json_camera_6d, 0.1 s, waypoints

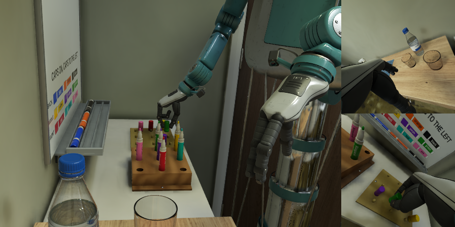R -12 42 1176, -7 95 31, -100 -6 -2, 4, tips 15 34 124, 15 63 125, 7 43 71. L 160 73 502, -6 95 30, 66 -19 72, 96, tips 15 12 123, 21 -106 124, 4 -106 125. Base. Camera 466, 6 -95 -30
{"right": {"position": [-0.012, 0.042, 1.176], "rotation": [-0.005, 0.305, -0.952, -0.998, -0.064, -0.015], "gripper": 0.004, "thumb": [0.015, 0.034, 0.124], "index": [0.015, 0.063, 0.125], "middle": [0.007, 0.043, 0.071]}, "left": {"position": [0.160, 0.073, 0.502], "rotation": [-0.745, -0.244, 0.621, 0.664, -0.185, 0.724], "gripper": 0.096, "thumb": [0.015, 0.012, 0.123], "index": [0.021, -0.106, 0.124], "middle": [0.004, -0.106, 0.125]}, "base": [0.000, 0.000, 0.000]}

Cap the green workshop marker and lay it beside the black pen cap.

{"right": {"position": [-0.027, -0.015, 1.054], "rotation": [0.147, 0.309, -0.940, -0.987, -0.018, -0.161], "gripper": 0.000, "thumb": [0.016, 0.046, 0.120], "index": [0.018, 0.050, 0.121], "middle": [0.007, 0.044, 0.065]}, "left": {"position": [0.161, 0.073, 0.502], "rotation": [-0.743, -0.240, 0.625, 0.667, -0.188, 0.721], "gripper": 0.096, "thumb": [0.015, 0.012, 0.123], "index": [0.021, -0.106, 0.124], "middle": [0.004, -0.106, 0.125]}, "base": [0.000, 0.000, 0.000]}
